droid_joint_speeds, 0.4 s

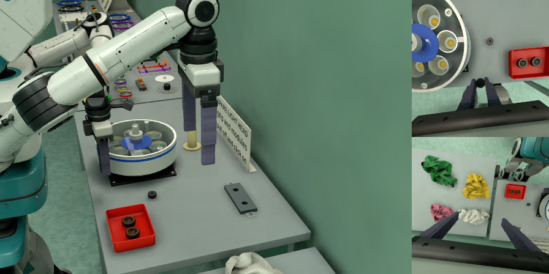R joints 145 43 -126 57 -61 115 -172, 462 -423 404, 0 0 -100, 0 100 0, 128. L joints 109 18 -103 123 -79 75 107, 298 30 98, 1 0 -100, 10 -100 0, 25. Torso joints 363. Camera 246 -1251 866, 24 85 -47, 96 -27 0

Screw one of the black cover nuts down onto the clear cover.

[0.00, 0.00, 0.00, -0.01, 0.00, 0.00, 0.00, 0.00, 0.40, 0.74, 0.04, 0.42, 0.37, 0.16, 1.07, 0.88, -0.002]
